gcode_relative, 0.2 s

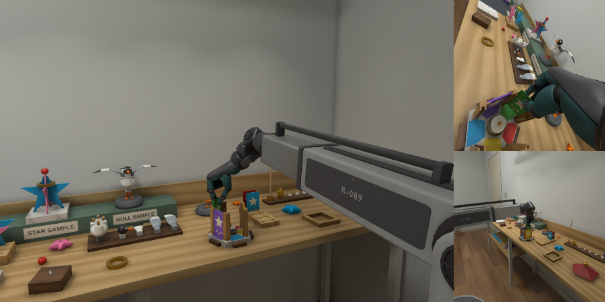R 757 -74 917, 5 6 -100, 76 64 8, 0, tips 15 41 121, 23 58 122, 4 52 123, -8 29 64, -17 31 56. Base. Camera -6 426 1216, 81 -57 -15, -58 -81 -2

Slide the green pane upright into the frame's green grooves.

G91 G1 X-0.1 Y0.5 Z-15.2 A0.0 B0.0 C0.0 S0.4
M100 (thumb) 1.2 -9.0 4.0
M100 (index) 0.3 1.8 0.4
M100 (middle) 0.0 7.6 3.9
